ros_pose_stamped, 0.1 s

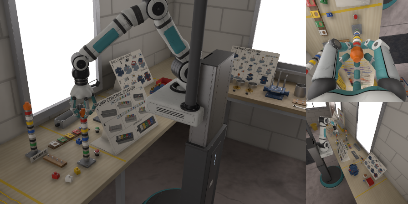R 387 409 1074, 0 0 -100, -47 88 0, 42, tips 0 -29 147, 28 -9 147, 17 23 147, -17 24 146, -28 -9 146. Base. Camera -506 1332 1744, 44 -79 -43, -86 -51 4
pose: {position: {x: 0.3867, y: 0.4090, z: 1.0739}, orientation: {x: -0.244, y: 0.970, z: 0.000, w: 0.000}}
gripper: {position: 0.0421}
thumb: {thumb_x: 0.0000, thumb_y: -0.0289, thumb_z: 0.1467}
index: {index_x: 0.0277, index_y: -0.0086, index_z: 0.1465}
middle: {middle_x: 0.0171, middle_y: 0.0235, middle_z: 0.1466}
ring: {ring_x: -0.0169, ring_y: 0.0237, ring_z: 0.1463}
little: {little_x: -0.0278, little_y: -0.0087, little_z: 0.1460}
base: {forward: 0.0000, left: 0.0000, turn_left: 0.000}

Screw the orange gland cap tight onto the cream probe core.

pose: {position: {x: 0.3863, y: 0.4096, z: 1.0738}, orientation: {x: -0.460, y: 0.888, z: 0.000, w: -0.001}}
gripper: {position: 0.0423}
thumb: {thumb_x: 0.0000, thumb_y: -0.0290, thumb_z: 0.1467}
index: {index_x: 0.0280, index_y: -0.0085, index_z: 0.1462}
middle: {middle_x: 0.0170, middle_y: 0.0236, middle_z: 0.1465}
ring: {ring_x: -0.0176, ring_y: 0.0244, ring_z: 0.1465}
little: {little_x: -0.0277, little_y: -0.0087, little_z: 0.1462}
base: {forward: 0.0000, left: 0.0001, turn_left: 0.000}
